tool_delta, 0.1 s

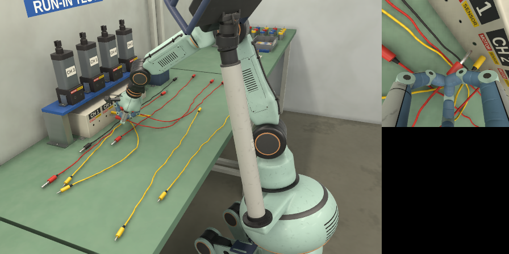R -283 591 1159, -40 88 27, 13 -24 96, 0, tips 0 -6 132, 9 3 127, -2 9 134. Base. Camera 631, -1 48 88, 100 3 0

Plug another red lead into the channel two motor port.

R501500501500499501499t500510494i495500498m511486488 B500500500
